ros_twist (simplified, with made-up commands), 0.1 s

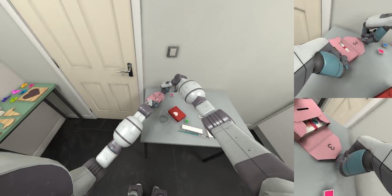R 872 -97 806, 21 -9 -97, 36 93 -1, 0, tips 48 78 127, 30 53 79, 8 50 80. L 658 -25 811, 26 -62 -74, -84 -52 14, 0, tips 46 -80 126, 30 -56 78, 7 -50 80. Base. Camera 115 9 1539, 66 8 -75, 12 -99 0

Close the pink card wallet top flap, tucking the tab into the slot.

right_twist: {linear: {x: -0.019, y: 0.011, z: 0.023}, angular: {x: 0.00, y: -0.01, z: 0.04}}
right_gripper: {position: 0.000}
right_thumb: {thumb_x: 0.000, thumb_y: 0.000, thumb_z: 0.000}
right_index: {index_x: 0.000, index_y: 0.000, index_z: 0.000}
right_middle: {middle_x: 0.000, middle_y: 0.000, middle_z: 0.000}
left_twist: {linear: {x: 0.000, y: 0.000, z: 0.000}, angular: {x: 0.00, y: 0.00, z: 0.00}}
left_gripper: {position: 0.000}
left_thumb: {thumb_x: 0.000, thumb_y: 0.000, thumb_z: 0.000}
left_index: {index_x: 0.000, index_y: 0.000, index_z: 0.000}
left_middle: {middle_x: 0.000, middle_y: 0.000, middle_z: 0.000}
cmd_vel: {linear: {x: 0.000, y: 0.000}, angular: {z: 0.00}}
